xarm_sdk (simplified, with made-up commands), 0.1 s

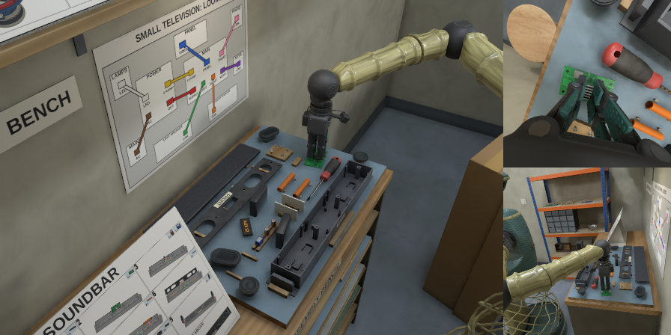R 649 -430 50, 0 -2 -100, 16 99 -2, 13. Base. Camera 631 727 897, 15 -77 -62, -98 -18 -1
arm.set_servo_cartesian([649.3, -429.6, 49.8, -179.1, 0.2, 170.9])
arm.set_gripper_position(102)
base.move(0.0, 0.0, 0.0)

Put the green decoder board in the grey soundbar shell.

arm.set_servo_cartesian([649.9, -429.4, 71.2, -179.1, 0.2, 170.9])
arm.set_gripper_position(64)
base.move(0.1, 0.0, 0.0)
